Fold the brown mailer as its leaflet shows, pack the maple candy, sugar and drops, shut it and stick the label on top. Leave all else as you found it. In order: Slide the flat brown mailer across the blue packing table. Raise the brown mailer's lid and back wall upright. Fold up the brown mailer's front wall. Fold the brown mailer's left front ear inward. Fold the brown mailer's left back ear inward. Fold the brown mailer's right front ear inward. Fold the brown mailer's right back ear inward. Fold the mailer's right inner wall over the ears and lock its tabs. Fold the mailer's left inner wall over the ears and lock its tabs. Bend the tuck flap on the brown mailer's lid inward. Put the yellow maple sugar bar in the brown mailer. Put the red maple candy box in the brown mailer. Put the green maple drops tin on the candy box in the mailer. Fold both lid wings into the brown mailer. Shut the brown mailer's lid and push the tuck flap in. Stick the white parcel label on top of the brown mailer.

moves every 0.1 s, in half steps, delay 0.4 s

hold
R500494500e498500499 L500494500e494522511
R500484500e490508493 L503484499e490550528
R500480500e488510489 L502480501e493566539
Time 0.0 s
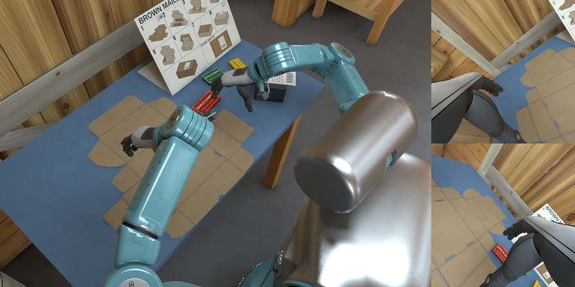C555 R516701428500600500411500545096t515488623i521606624m504606625e593685454 L468676361500600500589500455096t515512623i521394624m504394625e470646282

R500486500e488512489 L499486502e496568546
Re489514494 L497498501e500556534
Le501528516
hold
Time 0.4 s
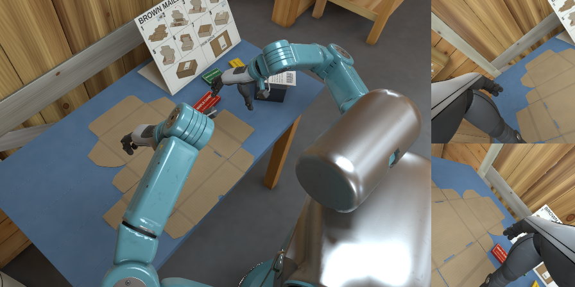C555 R516698428500600500411500545096t515488623i521606624m504606625e592685454 L469674361500600500589500455096t515512623i521394624m504394625e469651284

hold
hold
B499502495
B495506481
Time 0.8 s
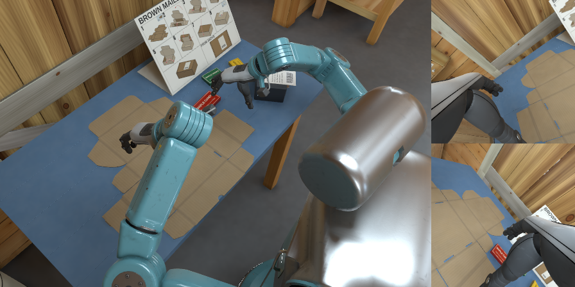C555 R516697428500600500411500545096t515488623i521606624m504606625e590688452 L468673361500600500589500455096t515512623i521394624m504394625e469662291

B489513463
L504498497 B485518449
B483520443
B484519446
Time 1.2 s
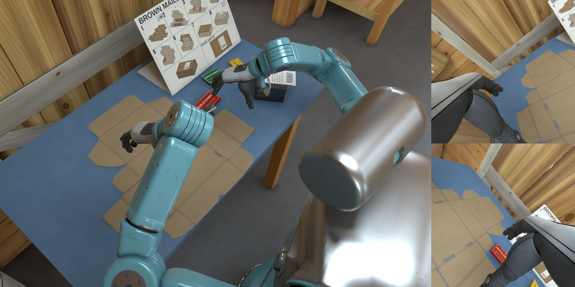C555 R517697428500600500411500546096t515488623i521606624m504606625e590687452 L469673362500600500589500454096t515512623i521394624m504394625e469662291

B487516456
B492510472
hold
hold
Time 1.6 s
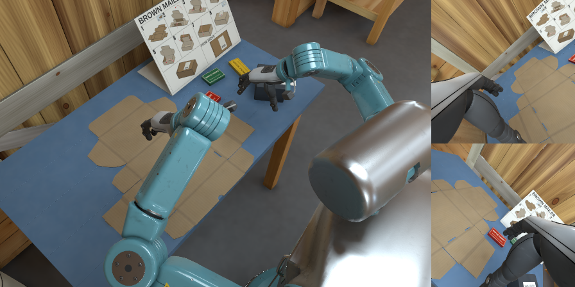C555 R538697427500600500419500559096t515488623i521606624m504606625e611687441 L479673369500600500581500441096t515512623i521394624m504394625e468661299

hold
R500500500
hold
hold
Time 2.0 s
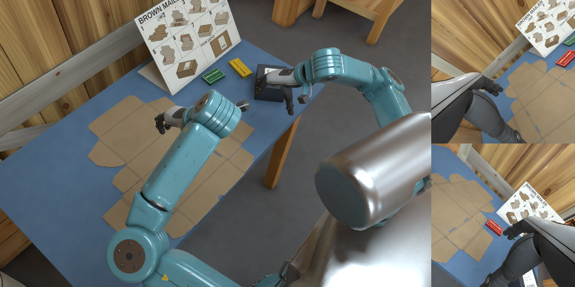C555 R547697426500600500424500564096t515488623i521606624m504606625e624687432 L484673372500600500576500436096t515512623i521394624m504394625e468661304

hold
R487508511503500504500t500504501i500496501m500496500 L480518499504500502500t500496501i500504501m500504500e485500472
R472518524503500508500t500510501i500490501m500490500 L458538498507500504500t500490501i500510501m500510500e475498448
R455530538505500512500t500511501i500488501m500488500 L437556496512502507500t500489501i500512501m500512500e470514432
R446536546506500514500t500513500i500488500m500488500 L425568497514502507500t500487500i500512500m500512500e470538428
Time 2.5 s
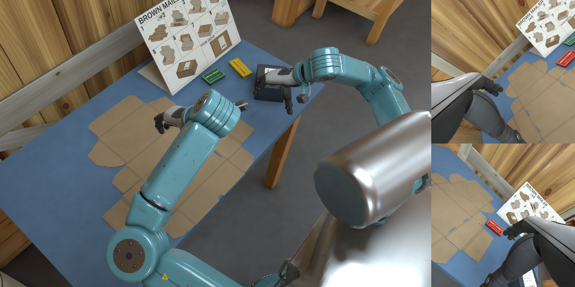C555 R546697426500600500423500564096t515488623i521606624m504606625e623687433 L484673372500600500577500436096t515512623i521394624m504394625e468661304

R442540551508498515500t500512500i500489500m500488500 L419576496515502510500t500488500i500511500m500512500
R438542553509498518500t500504500i500498500m500498500 L418576497515502510500t500488500i500511500m500512500
R439542556509500518500t501518500i500489500m500493500 L418576497516502508500t500487500i500511500m500512500
R440542554509500518500t500503500i500497500m500496500 L418576497516502508500t500488500i500511500m500512500
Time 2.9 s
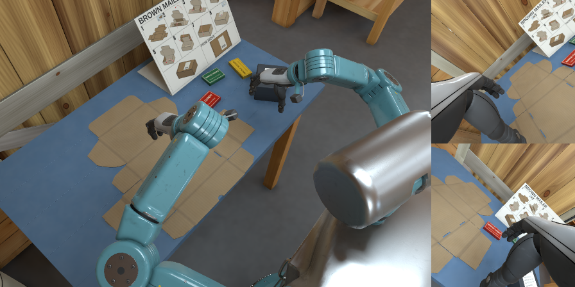C555 R541701431495600502424495564085t515497624i521596626m504598625e623690432 L476680372497600505576505436085t515503624i521404626m504402625e464662295

R438542553509500518500t500511500i500494500 L416576496515502510500t500490500i500512500m500512500
R438542553509500518500t499495500i500502500 L416576496515500510500t500491500i500512500m500512500
R438542553509500518500 L416576496515502510500t500491500i500513500m500512500
R438544553509500518500 L418576497516502508500t500490500i500506500m500510500
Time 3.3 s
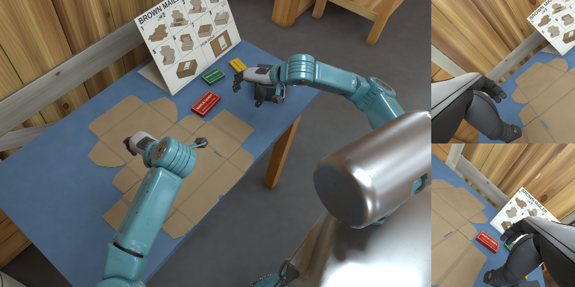C555 R528709442483598507424483563065t515508625i521587626m504589625e621696430 L459696372491598516574517436057t515489624i521418626m504417625e460674281

R441546552509500518500 L419578496516502508500t500491500i500506500m500505500
R445548548507500517500 L422578497515502510500t500496500m500503500
R456556536505500512500 L436580498511500508500t500501500i500502500
R469562524504500509500 L454582498511500506500t500495498i500505498m500503499
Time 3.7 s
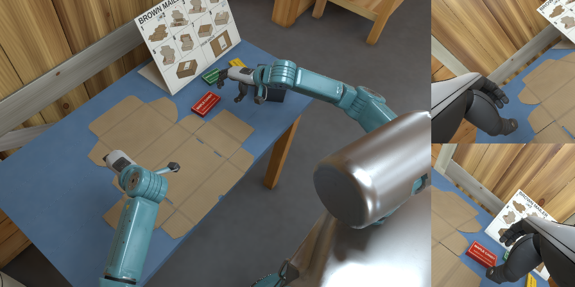C555 R514718453472595512427471562057t515512625i521583626m504585625e615703428 L441712372484595526572529437030t515477625i521433626m504432625e461685271

R484560514 L475574500t500498500i500501500m500501500
R495548506 L490560502t500495499i500503499m500501499
R499528502 L497534501t500493498i500505499m500502499
Lt500501500i500499500m500499500
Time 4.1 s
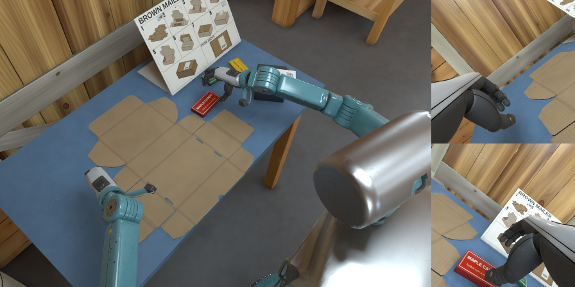C555 R503728463462591516431460560060t515509625i521584626m504585625e608709424 L425728371479591535569539439018t515470625i521438626m504438626e463693267

L500500500
hold
R500502500 L500502500t500502501
R496512503 L497512501
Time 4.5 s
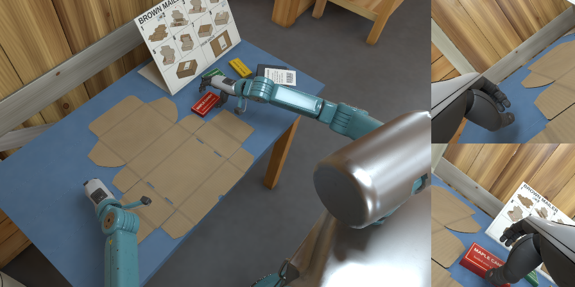C555 R500738465460590517432458560060t515509625i521584626m504585625e606713421 L421741371478590538569542440010t515465623i521442625m504440625e466700268

R494524503 L496524500
R495528502500498500500 L499530497e505508503
R498526499 L503526495e505508498
R500518500 L505516494e505508496
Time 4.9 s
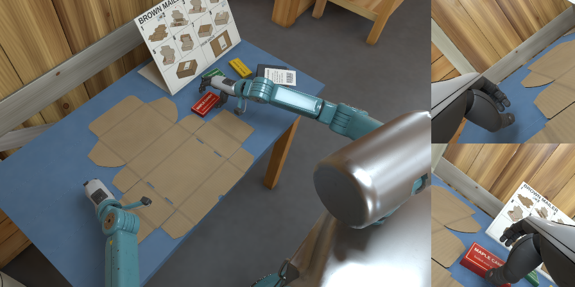C555 R500738465460590517432458560060t515509625i521584626m504585625e606713421 L421741371478590538569542441014t515468624i521439625m504438625e466700268

R500514500 L507512495e503508495
R500508500 L508508493e502504492
R502504496 L509506491
R505504494 L509504491
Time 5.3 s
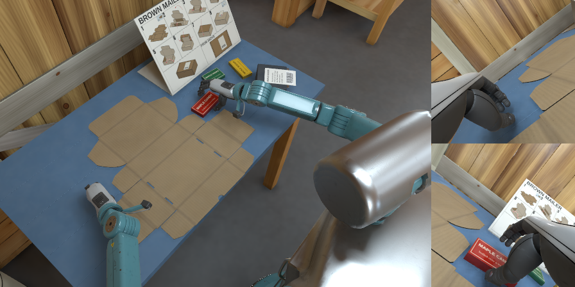C555 R499743465459590517431458559060t515509625i521584626m504585625e605714420 L421746371478590538569542440015t515468624i521439625m504438625e467702268

R509502491t501499500 L510504489
R516502483 L516502483t499503501
R522502475t501497500e530506498 L523502474500500500500t499504501
R526502468e536508496 L528502465t499505501
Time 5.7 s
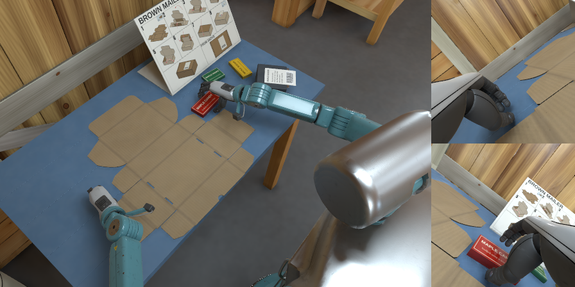C555 R500745465459590517431458559059t515510625i521584626m504585625e605715420 L423748369478590538569542441012t516466624i521439625m504438625e468703267

R528502465t500496499e536510492 L529502461
R529502459e540512489 L532502456500498500500t499506501
R531502453500498500500t500495499 L537504452
R535500451 L539504448t498505501
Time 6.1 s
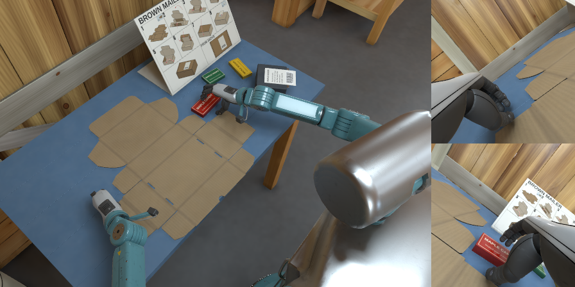C555 R503745462459590517431458559058t515511625i521584626m504585625e609716419 L426748366478590538569542441012t516465624i521439625m504438625e468704262

R534500452t500496500 L539504448t498506501
R532502456 L534504452
R528502460 L531504458
R521502468 L525504466t499506501e505486469
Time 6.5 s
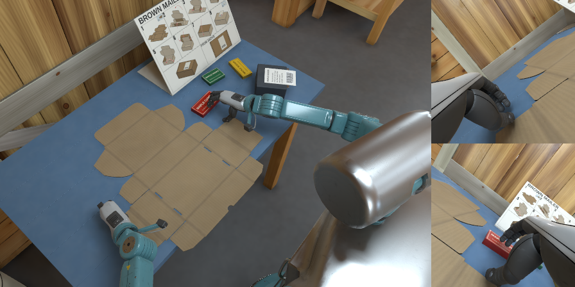C555 R509745453459590517431458559059t515510624i521584626m504585625e617718417 L433748357477590538569543442013t516466624i521439625m504438625e470704252

R518502475t500497501 L520504474
R511502488 L512504486
Rt500497501 Lt499506501
Lt499507502
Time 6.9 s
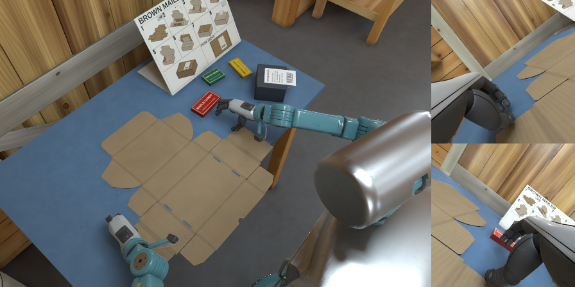C555 R516745444459590517431458559060t515509624i521584626m504585625e625720414 L440748347477590538569543442013t515467624i521439625m504438625e473703242

hold
R497500501 L497502501t499502501i500502500m500502500
R488484505502498501500 L493490505t500496500i500504500m500504500
R478468507504494500500 L488474510t500495500i500504500m500504500
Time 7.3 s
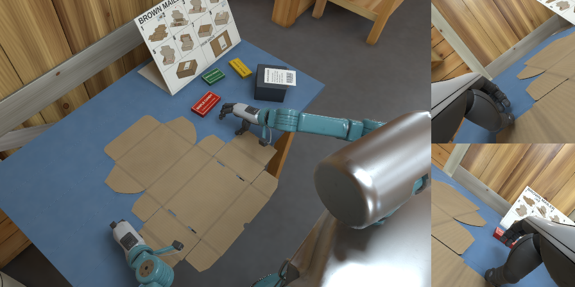C555 R518745441459590517431458559060t515510625i521584626m504585625e628720413 L443748344477590538569542442014t515467624i521439625m504438625e473701239

R483470484511484497500t500501500 L480462517503500495500t500494500i500504500m500505500
R496486455515474492500 L477464522508502489500t500495500i500504500m500505500
R505496439519468490500t500502500 L479480523512504481500t500495500i500505500m500505500
R507498436521468491500 L483496520515504476500t500495500i500505500m500505500
R507500436521468491500 L483504520516504474500t500495498i500503499m500501499
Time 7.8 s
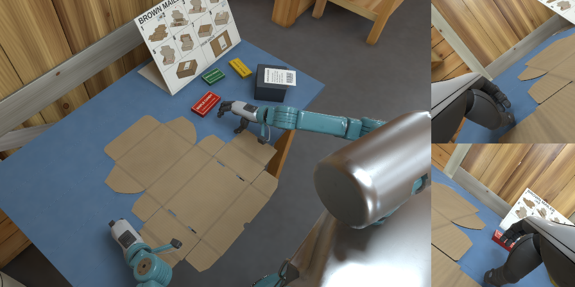C555 R516742442459590517430457557062t515507625i521584626m504585625e626719415 L442745345477590538569542441009t515465625i521442625m504442625e472700240

R507500436521468491500 L484506521515504476500t502483493i499511495m500505497
R506500437521468491500 L484506521515504476500t504470485i498519490m501509495
R504500437519468490500 L484506518516504474500t503478490i499515493m500507497
R504500437519468490500 L484506518518504475500t502488495i499509496m500503499
